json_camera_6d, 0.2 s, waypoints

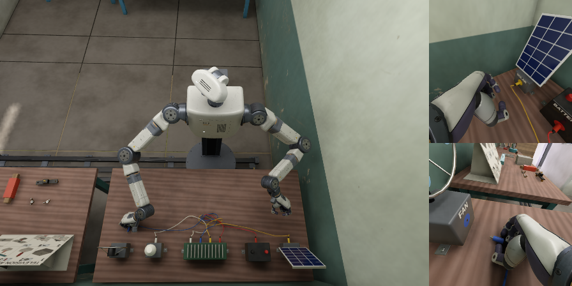R -505 508 1421, -14 77 62, -97 -23 6, 12, tips 18 28 106, 18 66 108, 6 44 74, -10 40 66, -21 39 60. L 362 401 1338, -14 85 51, -98 -19 5, 11, tips 17 -28 106, 18 -66 108, 7 -43 74, -10 -40 66, -22 -39 59. Base. Camera 1518, 4 -41 -91
{"right": {"position": [-0.505, 0.508, 1.421], "rotation": [-0.193, 0.597, -0.779, -0.971, -0.229, 0.065], "gripper": 0.012, "thumb": [0.018, 0.028, 0.106], "index": [0.018, 0.066, 0.108], "middle": [0.006, 0.044, 0.074], "ring": [-0.010, 0.040, 0.066], "little": [-0.021, 0.039, 0.060]}, "left": {"position": [0.362, 0.401, 1.338], "rotation": [-0.136, 0.493, -0.859, -0.981, -0.190, 0.046], "gripper": 0.011, "thumb": [0.017, -0.028, 0.106], "index": [0.018, -0.066, 0.108], "middle": [0.007, -0.043, 0.074], "ring": [-0.010, -0.040, 0.066], "little": [-0.022, -0.039, 0.059]}, "base": [0.000, 0.000, 0.000]}

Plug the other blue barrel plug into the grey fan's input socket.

{"right": {"position": [-0.505, 0.508, 1.423], "rotation": [-0.190, 0.597, -0.779, -0.972, -0.226, 0.064], "gripper": 0.004, "thumb": [0.017, 0.033, 0.106], "index": [0.018, 0.061, 0.108], "middle": [0.006, 0.044, 0.073], "ring": [-0.010, 0.040, 0.066], "little": [-0.021, 0.039, 0.060]}, "left": {"position": [0.362, 0.401, 1.337], "rotation": [-0.136, 0.493, -0.859, -0.981, -0.190, 0.046], "gripper": 0.012, "thumb": [0.017, -0.028, 0.106], "index": [0.018, -0.066, 0.108], "middle": [0.007, -0.043, 0.073], "ring": [-0.010, -0.040, 0.066], "little": [-0.021, -0.039, 0.060]}, "base": [0.000, 0.000, 0.000]}
